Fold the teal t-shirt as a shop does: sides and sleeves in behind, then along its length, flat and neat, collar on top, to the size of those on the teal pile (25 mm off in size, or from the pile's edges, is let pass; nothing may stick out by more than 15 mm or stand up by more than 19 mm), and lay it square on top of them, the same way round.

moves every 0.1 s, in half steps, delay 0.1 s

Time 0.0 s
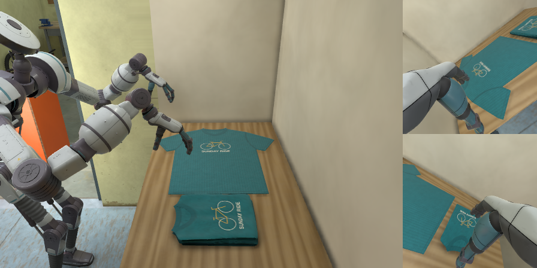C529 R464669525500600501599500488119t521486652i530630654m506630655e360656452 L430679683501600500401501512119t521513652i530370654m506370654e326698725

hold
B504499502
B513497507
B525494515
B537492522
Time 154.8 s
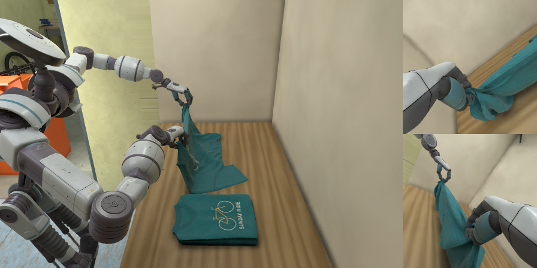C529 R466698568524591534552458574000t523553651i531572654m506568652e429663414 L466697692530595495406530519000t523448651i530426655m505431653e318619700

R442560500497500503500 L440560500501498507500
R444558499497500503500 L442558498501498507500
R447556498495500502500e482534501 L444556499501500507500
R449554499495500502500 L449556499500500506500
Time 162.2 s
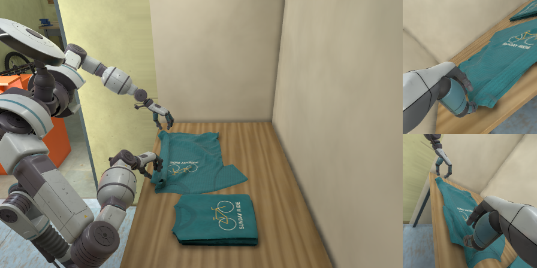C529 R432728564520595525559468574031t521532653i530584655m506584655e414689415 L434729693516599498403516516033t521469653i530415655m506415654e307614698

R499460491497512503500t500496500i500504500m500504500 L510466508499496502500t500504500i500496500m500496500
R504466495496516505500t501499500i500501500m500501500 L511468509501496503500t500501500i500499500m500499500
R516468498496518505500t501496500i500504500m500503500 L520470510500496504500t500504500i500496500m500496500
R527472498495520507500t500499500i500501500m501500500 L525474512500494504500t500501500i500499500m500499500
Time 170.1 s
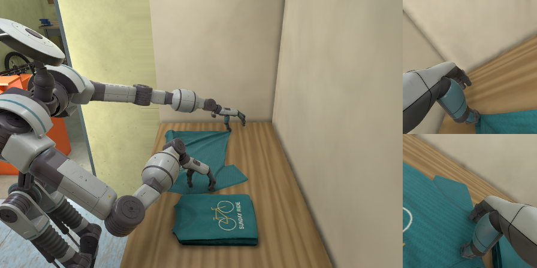C529 R492745558501600500599499487076t521509653i530606655m506606654e427695451 L552740709536593507408537484075t521490653i530394655m506394655e407666666

L503490499499502502500
Rm500500501 L500476500499502504500
Rt500500501 L496468500500504506500t500500501
L489468500498506510500t500501500
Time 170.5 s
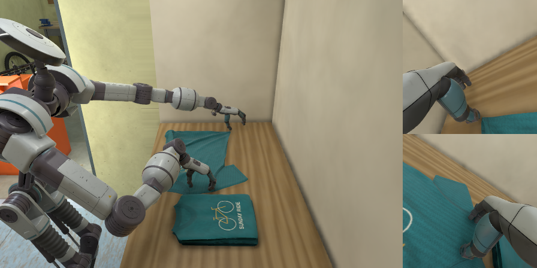C529 R492745558501600500599499487076t521509653i530606655m506606654e427695451 L552736709533594506407534485074t522489654i530394655m506394655e407663668

L477472499497508512500
Rm500501500 L467476497497510512500e471468536
L449480497498510514500e458466546
L438482492498512516500t500501500i500499500e449470546
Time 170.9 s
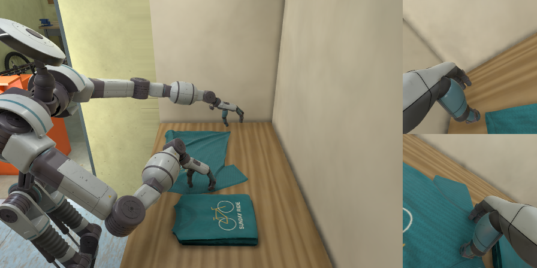C529 R492745558501600500599499487076t521509653i530606655m506606654e427695451 L545731708524597503403525491075t522490654i530394655m506394655e401656676

L434484493498514516500e446474543
Rt500501500m500501500 L432492492498514516500e448476537
L437498492498512514500
L443500492497510514500
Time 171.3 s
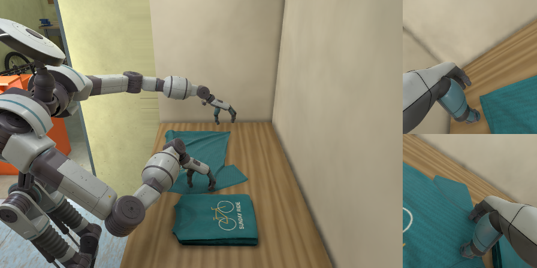C529 R492745558500600500599500487076t521510653i530606655m506606654e427695451 L530728707514599501401514501076t522490654i530394655m506394655e389651684

L447508494497508514500
L449512492499508513500
L454514492500508511500
Rm501501501 L459514494500508511500
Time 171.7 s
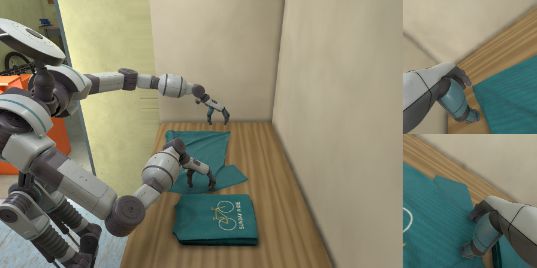C529 R492745558500600500599500487076t521510653i530606655m506606654e427695451 L518731705505600501400505506076t522490654i530394655m506394655e382649688

L465514495498506510500
Rt501500500 L471514497499504508500
L484510498
Rm500501500 L496506499499502502500
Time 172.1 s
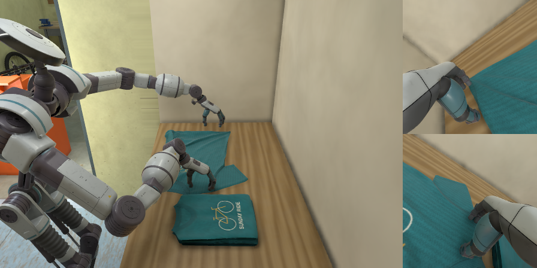C529 R492745558501600500599499487076t522510653i530606655m506607655e427695451 L512733704500600500400500510076t522490654i530394655m506394655e379648690

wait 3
Rm499501500
hold
Rt500499500 L503502499
hold
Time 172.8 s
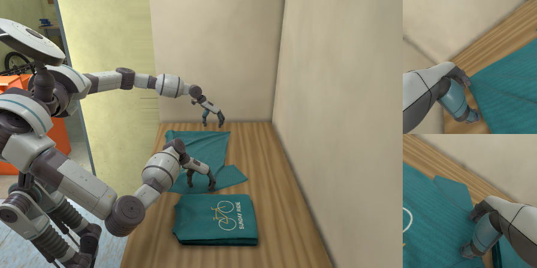C529 R492745558500600500599499487076t522510653i530606655m506607654e427695451 L512733704500600500401500510076t522490654i530394655m506394655e379649690

hold
hold
L493502491
Rt500500499 L485506479
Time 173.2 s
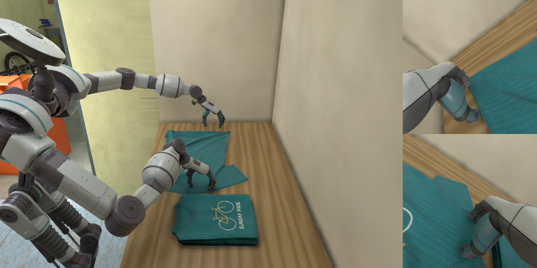C529 R492745558500600500599500487076t522509653i530606655m506607654e427695451 L512733704500600500401500510076t522490654i530394655m506394655e379648690

Rt500500499 L481510471
Rt499500500 L482514469
Rt500500501 L481520471e482490508
Rm500500501 L481524471
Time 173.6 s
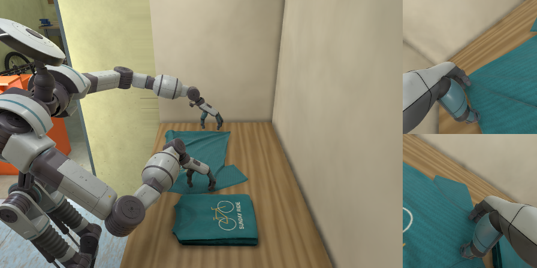C529 R492745558501600500599499487076t521509653i530606655m505607654e427695451 L508736698500600500401500510076t522490654i530394655m506394655e375647692

L486526477
Rm501500501 L490528483
L492528488
L496526490
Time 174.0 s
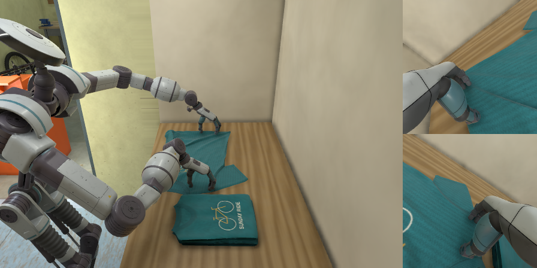C529 R492745558501600500599499487076t521510654i530606655m506606655e427695451 L505742693500600500401500510076t522490654i530394655m506394655e373648692

Rm500501500 L498516488
R500504500 L498506484
L496504477m500499500
L497504471
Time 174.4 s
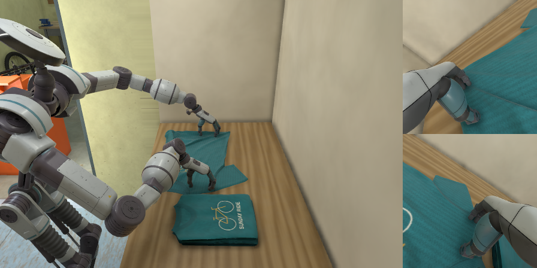C529 R492745558501600500599499487076t522510654i530606655m506607655e427695451 L504744690501600500401501510076t522490654i530394655m505394654e373648692

Rt500500499 L497504469
L496504466t500500499m501499500
L496504466
L496504466
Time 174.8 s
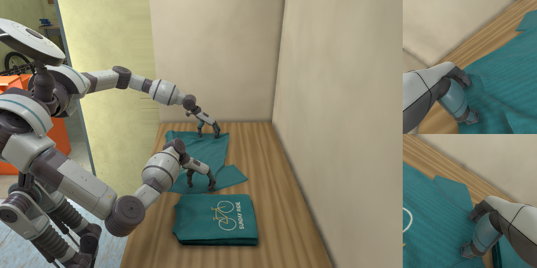C529 R492745558501600500599499487076t522510653i530606655m506607655e427695451 L504744683501600500401501510076t522490653i530393655m506394654e372648693

Rt499500500 L498504467m500499501
Rm500500499 L497502469
L498502473
L497504480t500500501
